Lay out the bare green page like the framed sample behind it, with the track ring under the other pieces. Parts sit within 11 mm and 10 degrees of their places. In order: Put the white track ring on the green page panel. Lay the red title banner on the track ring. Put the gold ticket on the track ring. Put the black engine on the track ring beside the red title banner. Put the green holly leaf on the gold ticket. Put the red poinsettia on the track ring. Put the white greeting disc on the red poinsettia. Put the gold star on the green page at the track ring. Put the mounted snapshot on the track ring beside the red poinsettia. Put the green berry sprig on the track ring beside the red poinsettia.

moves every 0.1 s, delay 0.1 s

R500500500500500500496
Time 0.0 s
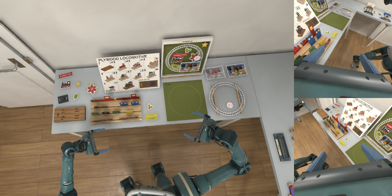C573 R553750290439568540540484590110e623772239 L440787272578555529533501406110e389797193

R505504502500502500500
R512510505500505501491
R522518508499510501500
R531526511499515501490
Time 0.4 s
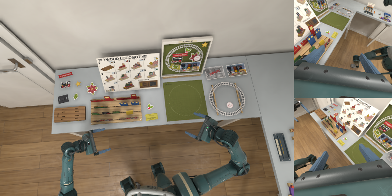C573 R556753292440568542544484588097e623774238 L440787272578555529533501406110e389797193

R536530513498519501500
R536529514498520502489
R535528513498520502500
R534528512499520502489e496522477
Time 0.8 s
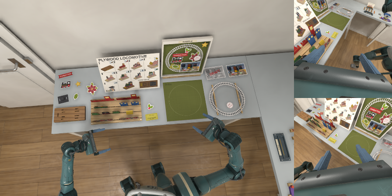C573 R571765297452568555566487574077e621787231 L440787272578555529533501406110e389797193

R533527512499520501500
R532526512499519501490
R531525512498520502500
R530524511498520502489
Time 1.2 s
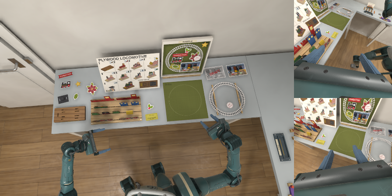C573 R585776302467568566585490552059e619796222 L440787272578555529533501406110e389797193

R530524510498520502500
R530524510499520501489
R530524511499520501500
R529523511499519502495
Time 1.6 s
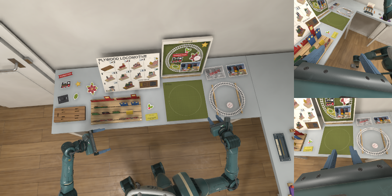C573 R597786306486569571596493526039e617801216 L440787272578555529533501406110e389797193

R529523510498520502500
R529523509498520502500
R529523509499520501500
R529523510499520501500
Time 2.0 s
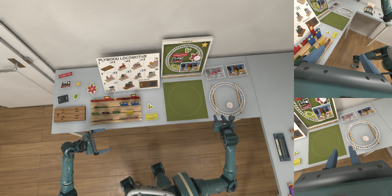C573 R609796310504570571600497498035e616803213 L440787272578555529533501406110e389797193

R529523510499520502500
R529523510498519502500
R529524509498519502500
R530524510499520501500
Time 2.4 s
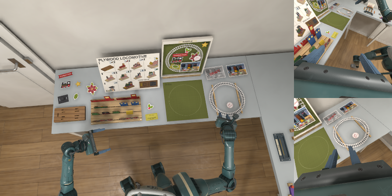C573 R622806315522572566595499470035e615804214 L440787272578555529533501406110e389797193

R531524509499520501500
R531524509499519502500
R532525510499520502500
R532526511498520501500e502493517
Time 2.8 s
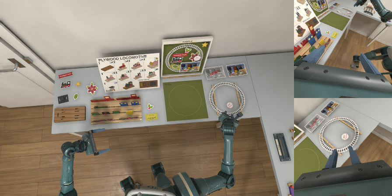C573 R635816319537574556583500444035e614805218 L440787272578555529533501406110e389797193

R532527511498519501500e508483516
R533527510499519502500e511477517
R533526509499518502500e512473518
R529524510499515502500e510471521
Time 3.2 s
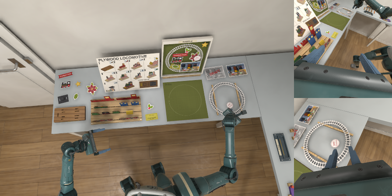C573 R649828323549576542564500423035e617799225 L440787272578555529533501406110e389797193

R526520509499513501500e507472521
R522517507500511501500e502481519
R516513504500508501500
R510509503500504500500
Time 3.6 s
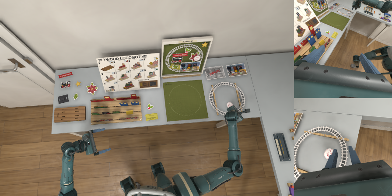C573 R659836326555578531549500413035e620788234 L440787272578555529533501406110e389797193

R506504502500502500500
R503502501
hold
hold
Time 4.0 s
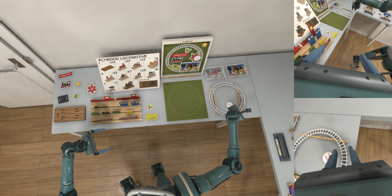C573 R661838327556578530547500412035e619788237 L440787272578555529533501406110e389797193

hold
R502503502
R503507504e500494507
R504511505e500491509
R504512504
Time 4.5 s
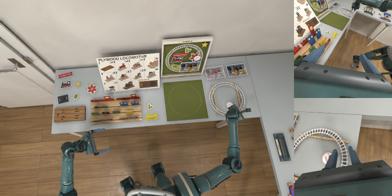C573 R662840328556578530547500412035e619787238 L440787272578555529533501406110e389797193

R503513502499500500500
R501512501
R500510500
R500508499
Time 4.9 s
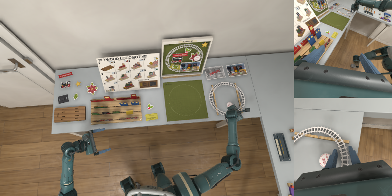C573 R663845329556578529547499412035e617787241 L440787272578555529533501406110e389797193

R500506500
R500504500
hold
hold
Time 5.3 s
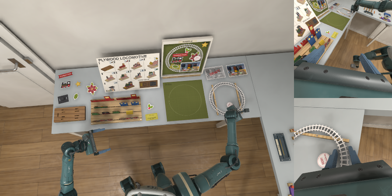C573 R663847329556578529547499412035e616788241 L440787272578555529533501406110e389797193

hold
R500500500500500500494
hold
R500500500500500500494
hold
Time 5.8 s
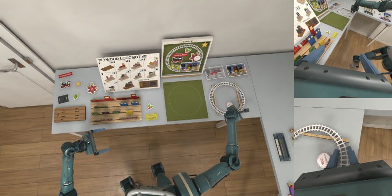C573 R663847329556578529547499412025e616788241 L440787272578555529533501406110e389797193

R500500500500500500494
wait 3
R500500500500500500494
hold
hold
R498492500
R494482500
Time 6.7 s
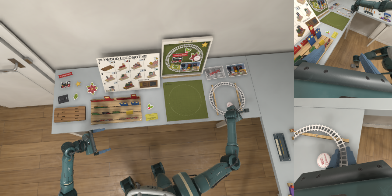C573 R663847329556578529547499412021e616788241 L440787272578555529533501406110e389797193

R482473500
R468471499500501500500
R455478498
R448488498
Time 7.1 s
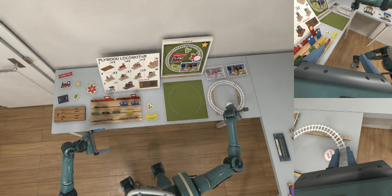C573 R656838329556578529547500412021e619784239 L440787272578555529533501406110e389797193

R445496498
R444500498
R444500498
R444500498500501501500e493503513
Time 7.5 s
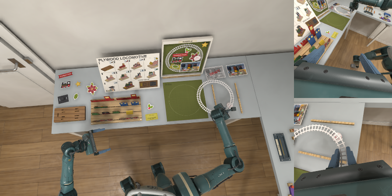C573 R634835328556578529546499411021e619784239 L440787272578555529533501406110e389797193

R444500498e491504516
R445501499e488507518
R447503499e485507520
R449505498500501500500e484507520
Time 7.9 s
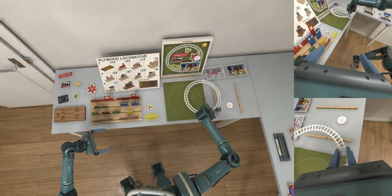C573 R610835327556578528545500411021e615786245 L440787272578555529533501406110e389797193

R455508498e484507519
R462511499e485507516
R471512500e488506512
R478512499e490504510
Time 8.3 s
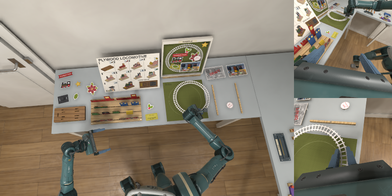C573 R591838326556578528545500410021e609789253 L440787272578555529533501406110e389797193

R485509499e493502507
R491505500e496500504
R495503500e499497503
hold
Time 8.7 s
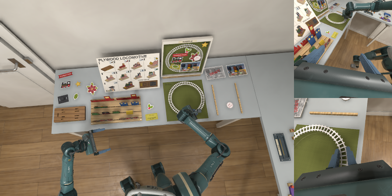C573 R584841326556578528545500411021e605790257 L440787272578555529533501406110e389797193

hold
hold
hold
R500503500
R500507499500499500500
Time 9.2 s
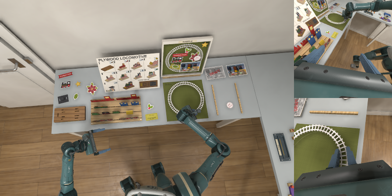C573 R584842326556578528545500411021e605789257 L440787272578555529533501406110e389797193

R500510499
R500509500500499500500
R499507500
R500506500
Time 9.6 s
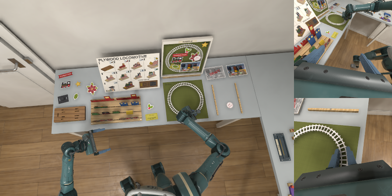C573 R584845325556578528546500411021e605791257 L440787272578555529533501406110e389797193

R500504500
R500502500500500500510
R500501500500500501508
hold
